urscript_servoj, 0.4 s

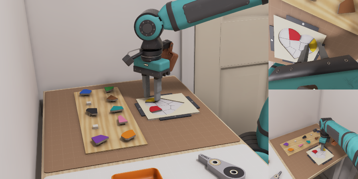R joints 46 -25 134 0 72 121, 286 -231 23, 0 -1 -100, 24 -97 1, 33. Camera 895 640 457, -49 -79 -36, -84 54 -5
servoj([0.7952, -0.4442, 2.3307, -0.0075, 1.2498, 2.1067])
rq_move(179)

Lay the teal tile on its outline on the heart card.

servoj([0.6339, -0.3397, 2.2140, -0.0081, 1.2656, 1.9669])
rq_move(132)
